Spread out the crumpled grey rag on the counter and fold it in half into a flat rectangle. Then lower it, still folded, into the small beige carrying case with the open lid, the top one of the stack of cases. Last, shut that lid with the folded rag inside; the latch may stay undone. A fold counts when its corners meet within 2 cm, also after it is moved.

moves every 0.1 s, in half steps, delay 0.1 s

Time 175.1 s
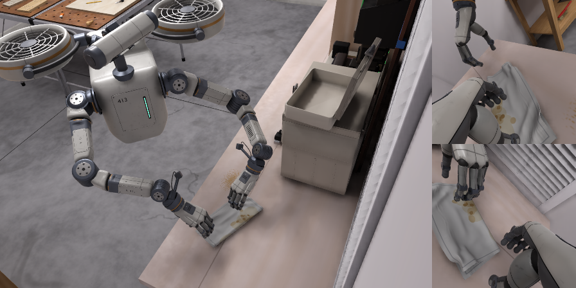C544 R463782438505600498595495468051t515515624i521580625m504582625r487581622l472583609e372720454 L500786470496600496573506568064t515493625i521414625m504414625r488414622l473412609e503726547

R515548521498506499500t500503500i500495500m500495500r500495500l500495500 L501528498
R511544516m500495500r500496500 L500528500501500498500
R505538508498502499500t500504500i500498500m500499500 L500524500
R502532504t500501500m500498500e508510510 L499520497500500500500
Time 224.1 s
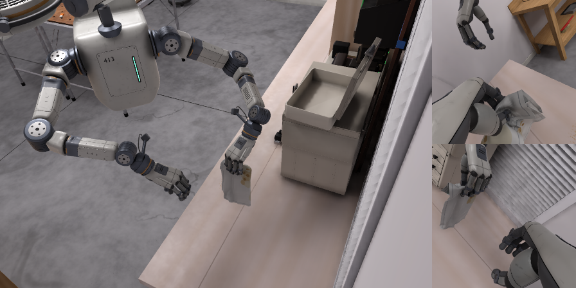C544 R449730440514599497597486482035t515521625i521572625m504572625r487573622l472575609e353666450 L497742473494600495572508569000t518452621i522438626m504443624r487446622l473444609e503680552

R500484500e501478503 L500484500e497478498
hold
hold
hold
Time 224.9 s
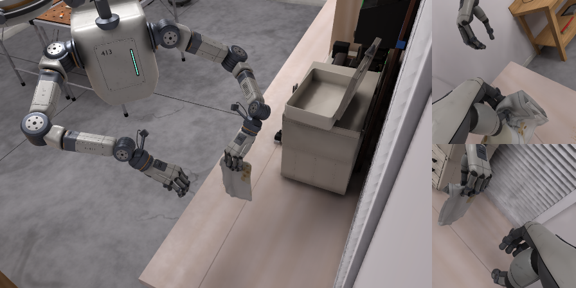C544 R449727440514599497597486482035t515521625i521572625m504572625r487573622l472575609e354664450 L497739473494600494572508569000t518452621i522438626m504443624r487446622l473444609e502677552

hold
hold
hold
hold
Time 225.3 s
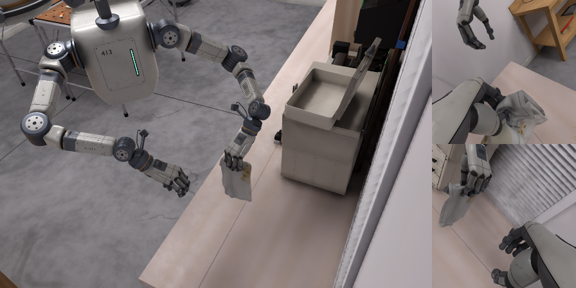C544 R449727440514599497597486482035t515521625i521572625m504572625r487573622l472575609e354664450 L497739474494600495572508569000t518452621i522438626m504443624r487446622l473444609e502677552

L504472498500498500500
L509442494499496497500
L515418491499494494500
L518404490500492496500
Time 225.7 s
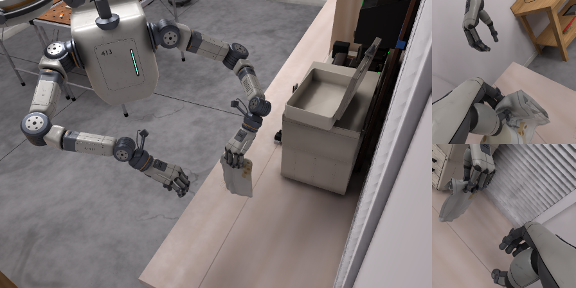C544 R449727440514599497597486482035t515521625i521572625m504572625r487573622l472575609e354664450 L498733473495600494571507570000t518452621i522438626m504443624r487446622l473444609e504674553

L518394490500492496500
L518396490499494494500
L519398488499494494500
L519398488499492497500
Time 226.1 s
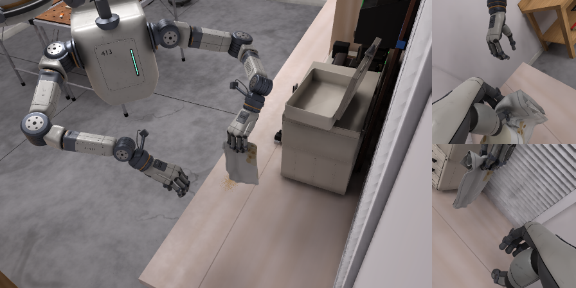C544 R449727440514599497597486482035t515521625i521572625m504572625r487573622l472575609e354664450 L502711471500600493568505574000t518452621i522438626m504443624r487446622l473444609e509663554

L519396488499492497500
L519396488499492494500
L516398489499492494500
L519396488499492494500
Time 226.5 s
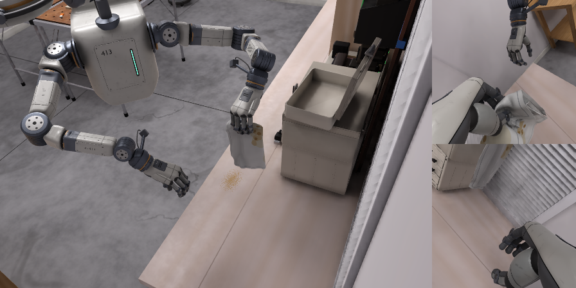C544 R449727440514599497597486482035t515521625i521572625m504572625r487573622l472575609e354664450 L507688468504600493563503577000t518452621i522438626m504443624r487446622l473444609e511656551

L519394488500492496500
L524394489500492496500
L532400494499494494500
L544408502498494492500
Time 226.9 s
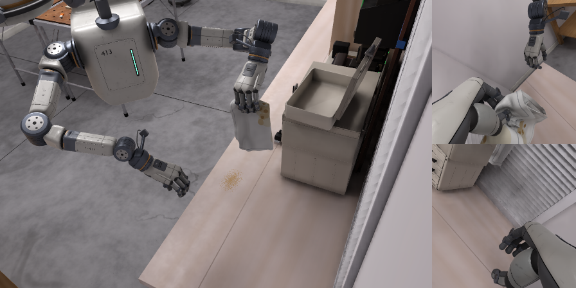C544 R449727440514599497597486482035t515521625i521572625m504572625r487573622l472575609e354664450 L511665466508599493558501581000t518452621i522438626m504443624r487446622l473444609e513653540

L556422512496494491500
L563440520495496490500e503462492
L573456527493498489500e504462509
L579472533491500487500
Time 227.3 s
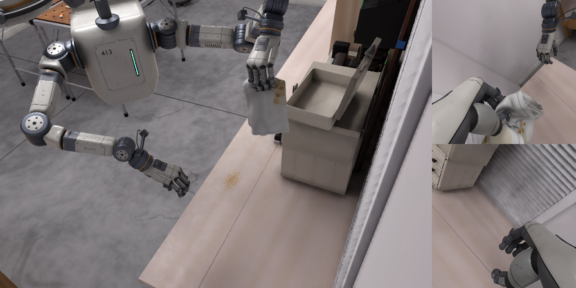C544 R449727440514599497597486482035t515521625i521572625m504572625r487573622l472575609e354664450 L523648468514599491555500583000t518452621i522438626m504443624r487446622l473444609e513646533

L579484536493500489500
L581490537493500489500
L579494536495500490500
L576494533495500490500
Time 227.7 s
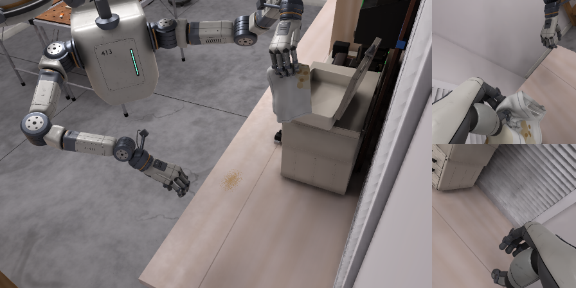C544 R449727440514599497597486482035t515521625i521572625m504572625r487573622l472575609e354664450 L543643476523596484555501584000t518452621i522438626m504443624r487446622l473444609e513639534

L565494529495500490500
L550494522496500491500
L526496511
L508498503
